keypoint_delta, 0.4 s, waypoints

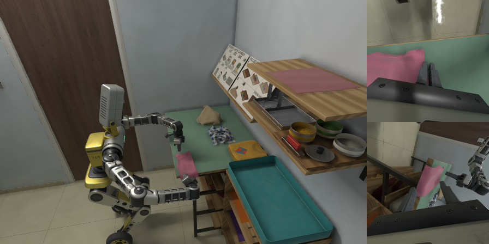R -22 1011 938, -16 44 88, -58 -77 28, 60. L -79 1008 1229, 0 100 -1, 17 1 99, 6. Base. Camera 1826, -3 53 85, 100 5 0

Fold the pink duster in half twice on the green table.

R513556501469460530525419511 L505511499494499505506499496 B500500500
